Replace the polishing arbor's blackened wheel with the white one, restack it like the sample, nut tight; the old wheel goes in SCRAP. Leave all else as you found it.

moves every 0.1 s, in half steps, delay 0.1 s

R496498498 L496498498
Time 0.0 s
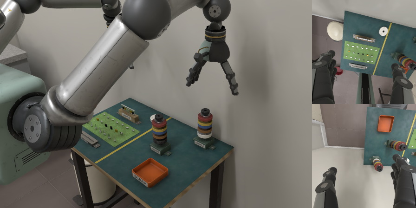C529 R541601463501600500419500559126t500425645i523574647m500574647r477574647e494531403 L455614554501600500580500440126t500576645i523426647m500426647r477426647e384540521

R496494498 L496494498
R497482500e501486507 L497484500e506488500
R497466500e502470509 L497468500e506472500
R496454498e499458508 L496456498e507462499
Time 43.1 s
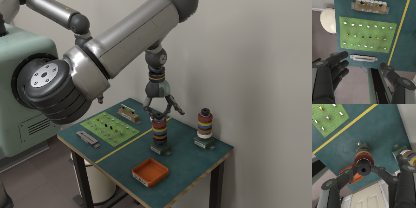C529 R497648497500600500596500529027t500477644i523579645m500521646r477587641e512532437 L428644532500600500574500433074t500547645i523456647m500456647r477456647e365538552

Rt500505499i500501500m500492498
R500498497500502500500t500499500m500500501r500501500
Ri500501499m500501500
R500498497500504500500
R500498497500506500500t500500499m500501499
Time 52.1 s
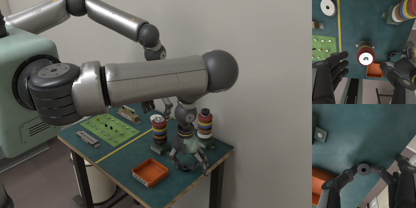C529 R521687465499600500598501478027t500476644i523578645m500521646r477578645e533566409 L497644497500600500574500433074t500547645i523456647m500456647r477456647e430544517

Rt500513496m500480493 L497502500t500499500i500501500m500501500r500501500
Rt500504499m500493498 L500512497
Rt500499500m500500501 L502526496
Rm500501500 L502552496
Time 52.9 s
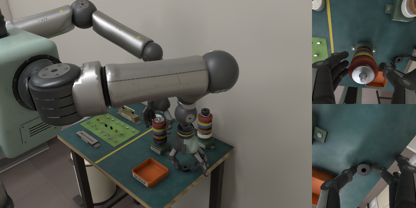C529 R521687465499600500598501478032t500474645i523578645m500524646r477578645e532566409 L498664496500600499574500433073t500546645i523456647m500456647r477456647e434557515

R497476500t500491500i500516491m500509500r500514492 L494530500
R497462500t500495500i500517491m500506500r500514492 L496514498502500499500
R499454498i500516490r500513491
R497458500i500511492r500510493 L497498500
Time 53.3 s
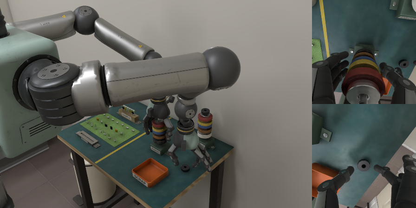C529 R521680465500600500598501478046t500467645i523595636m500531646r477592637e533562407 L498669496500600500574500433073t500546645i523456647m500456647r477456647e435560515

R497472500i500507494r500508494
R497486500
Rr500504497
Ri500503497r500503498
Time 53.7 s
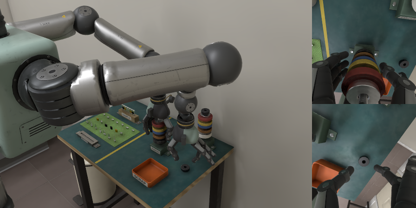C529 R521676465499600500598501478046t500467645i523600632m500531646r477601630e533561406 L498668496500600500574500433073t500546645i523456647m500456647r477456647e435560515

Rr500503498
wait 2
R496498501i500504496
R497496503
Ri500503497
hold
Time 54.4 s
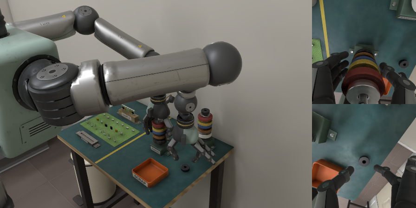C529 R520676465499600500598501478046t500467645i523600632m500531646r477602629e533560406 L498668496500600500574500433073t500546645i523456647m500456647r477456647e435560515

hold
Ri500503498 L498498501t500497500i500504500m500504500r500504500
L501498502t500493500i500507500m500507500r500507500
Ri500504497 Lt500490500i500510500m500510500r500510500
Ri500502498 L497498500t500488500i500511500m500511500r500511500
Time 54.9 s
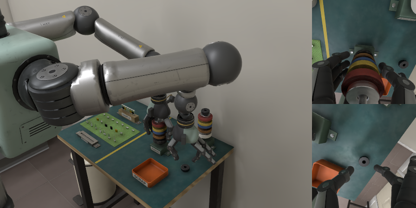C529 R521676465499600500598501478046t500467645i523602630m500531646r477602629e533560406 L499668496500600500574500433062t500542645i523462647m500462647r477462647e435560514

Lt500488500i500512500m500512500r500512500
Lt500489500i500505500m500499500r500505500
Ri500502498 Lt500501500i500505500r500505500
Lt500494499m500504499
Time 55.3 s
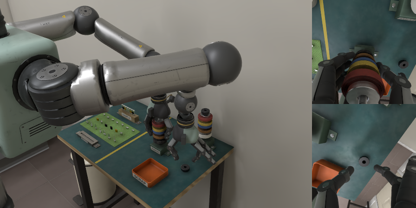C529 R521676465499600500598501479046t500467645i523600631m500531646r477602629e533560406 L499668496500600500574500433055t500535646i523471647m500462647r477471647e435560515

Lt500484495i500508498m500514497r500508498
Lt500472490i500513496m500520496r500513496
Lt500469489i500514496m500520496r500515496
Lt500469489i500514496m500521496r500515496
L498496501t500470490
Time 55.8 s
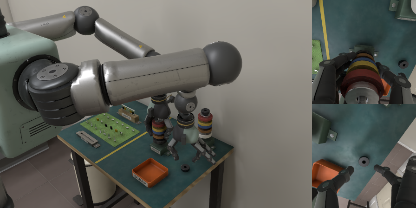C529 R521676465499600500598501478046t500467645i523601631m500531646r477602629e533560406 L499668496500600500574500433051t500533645i523474646m500464646r477473646e435560514

L498494504
L495492504i500513497
L493492501
L492490499
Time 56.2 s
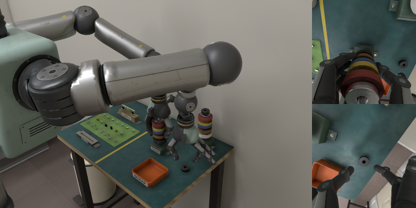C529 R521676465499600500598501478046t500467645i523601631m500531646r477602629e533560406 L499668496500600500574500433051t500533645i523474646m500464646r477473646e435559515

L493488498
L495486497
L496486495
R496498498 L499484496
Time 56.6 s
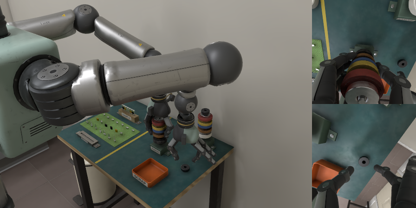C529 R521676465499600500598501479046t500467645i523601631m500531646r477602629e533560406 L499666496500600500574500433051t500533645i523474646m500464646r477473646e435558515

L502484499
L500482503
L498480504
L496474501
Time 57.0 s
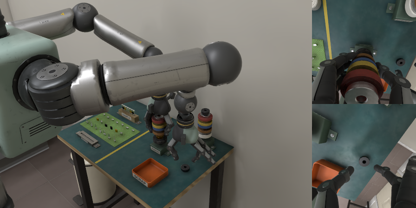C529 R520676465499600500598501479046t500467645i523601631m500531646r477602629e533560406 L499663496500600500574500433051t500533645i523474646m500464647r477473646e434556515

L494470500
L494470500
L496468498
L497458500
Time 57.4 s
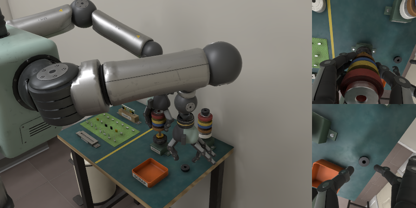C529 R520676465499600500598501478046t500467645i523601631m500531646r477602629e533560406 L499658496500600500574500433051t500533645i523474646m500464647r477473646e433552516

L497450500
L497448500
L497450500
L497456500
